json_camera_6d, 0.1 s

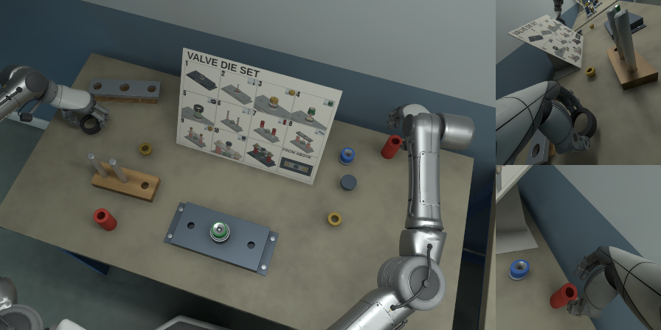R 411 -82 1186, 0 42 91, -20 -89 41, 49, tips 13 18 134, 26 83 136, 7 83 136, -11 43 71. L -465 -125 1278, 1 41 91, -100 9 -3, 52, tips 13 -16 134, 26 -85 135, 6 -85 135, -11 -47 60. Base. Camera 1157, -1 -41 -91
{"right": {"position": [0.411, -0.082, 1.186], "rotation": [-0.980, 0.181, -0.078, -0.197, -0.891, 0.408], "gripper": 0.049, "thumb": [0.013, 0.018, 0.134], "index": [0.026, 0.083, 0.136], "middle": [0.007, 0.083, 0.136], "ring": [-0.011, 0.043, 0.071]}, "left": {"position": [-0.465, -0.125, 1.278], "rotation": [0.096, 0.905, -0.413, -0.995, 0.090, -0.034], "gripper": 0.052, "thumb": [0.013, -0.016, 0.134], "index": [0.026, -0.085, 0.135], "middle": [0.006, -0.085, 0.135], "ring": [-0.011, -0.047, 0.060]}, "base": [0.000, 0.000, 0.000]}

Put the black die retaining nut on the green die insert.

{"right": {"position": [0.412, -0.082, 1.186], "rotation": [-0.980, 0.181, -0.079, -0.197, -0.892, 0.407], "gripper": 0.049, "thumb": [0.013, 0.018, 0.134], "index": [0.026, 0.083, 0.136], "middle": [0.007, 0.083, 0.135], "ring": [-0.011, 0.043, 0.071]}, "left": {"position": [-0.438, -0.118, 1.251], "rotation": [0.095, 0.906, -0.412, -0.995, 0.089, -0.034], "gripper": 0.038, "thumb": [0.014, -0.038, 0.130], "index": [0.025, -0.072, 0.133], "middle": [0.007, -0.073, 0.132], "ring": [-0.011, -0.046, 0.060]}, "base": [0.000, 0.000, 0.000]}
